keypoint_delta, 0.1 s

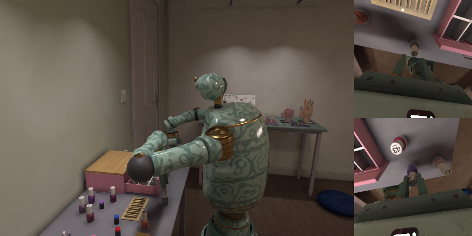R 3 576 1390, 16 99 -4, 17 1 98, 20. L -48 551 990, 17 98 -4, 17 1 99, 37. Base. Camera 661, 0 23 97, 100 -1 0

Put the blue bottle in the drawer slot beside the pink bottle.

R497458497504499520497499481 L500500500 B500500500
